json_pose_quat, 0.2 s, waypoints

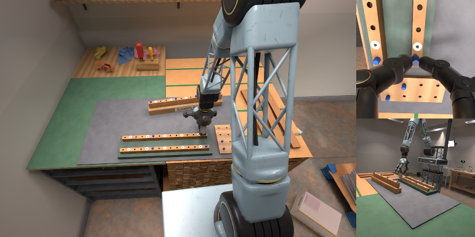R 534 11 133, 0 0 -100, 100 -7 0, 8, tips 0 -17 176, 30 100 174, 0 14 178, -30 101 173. Camera 14 195 939, 60 -7 -80, -11 -99 0
{"arm": {"position": [0.534, 0.011, 0.133], "rotation": [0.002, 0.731, 0.683, 0.001], "gripper": 0.008, "thumb": [0.000, -0.017, 0.176], "index": [0.030, 0.100, 0.174], "middle": [0.000, 0.014, 0.178], "ring": [-0.030, 0.101, 0.173]}}

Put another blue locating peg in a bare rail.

{"arm": {"position": [0.528, 0.067, 0.135], "rotation": [0.000, 0.730, 0.683, 0.001], "gripper": 0.000, "thumb": [0.000, -0.009, 0.173], "index": [0.030, 0.100, 0.175], "middle": [0.000, 0.002, 0.173], "ring": [-0.030, 0.096, 0.176]}}
